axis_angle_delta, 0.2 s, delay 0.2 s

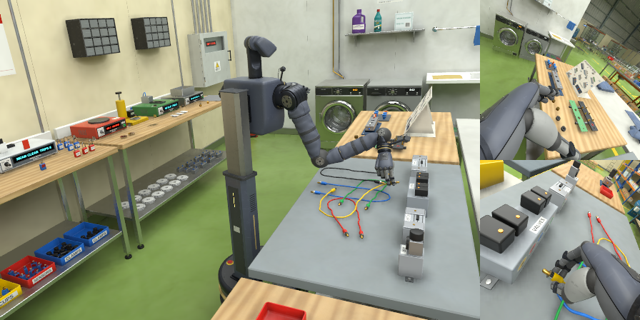R 202 -666 64, 8 -19 -98, -94 -34 0, 10, tips 14 34 124, 23 59 125, 6 59 125, -10 42 56, -22 42 51. L 480 3 386, 38 -81 -45, -91 -42 -2, 96, tips 15 12 123, 21 -106 124, 4 -106 125, -13 -107 122, -28 -104 102. Base. Camera -1370 -1366 778, 64 69 -33, 71 -70 -8

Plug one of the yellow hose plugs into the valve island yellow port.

right position: 0.8 -2.2 -0.6; rotation: 0.93 0.36 -0.03 13.0; gripper: 0.0; thumb: 0.4 2.7 -1.2; index: -0.2 -1.2 -0.4; middle: -0.1 -1.3 -0.6; ring: 0.0 -0.1 0.1; little: 0.0 0.0 0.0
left position: 0.0 0.0 0.0; rotation: -0.21 -0.96 -0.16 0.1
base: 0.0 0.0 0.0
